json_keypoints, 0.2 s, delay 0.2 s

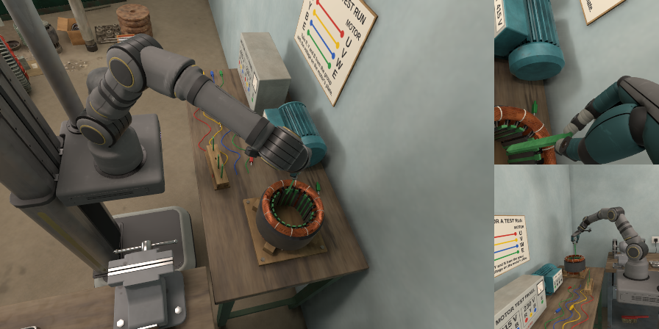R 511 -235 1097, 13 -12 -98, 78 62 3, 0, tips 13 31 105, 14 49 106, 6 37 59. Base. Camera 241 -567 1653, 22 55 -81, 97 -23 11
{"arm": {"points": [495.6, -221.1, 1215.6, 503.7, -241.5, 1097.2, 519.3, -229.1, 1097.8], "thumb": [13.1, 30.8, 104.8], "index": [13.5, 48.6, 105.8], "middle": [5.7, 36.8, 59.3]}, "base": [0.0, 0.0, 0.000]}

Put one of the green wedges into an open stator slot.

{"arm": {"points": [542.5, -291.0, 1194.2, 548.8, -313.3, 1076.0, 566.5, -304.0, 1076.9], "thumb": [13.8, 35.8, 103.5], "index": [14.3, 43.5, 104.3], "middle": [5.7, 36.7, 59.7]}, "base": [0.2, 0.0, 0.000]}
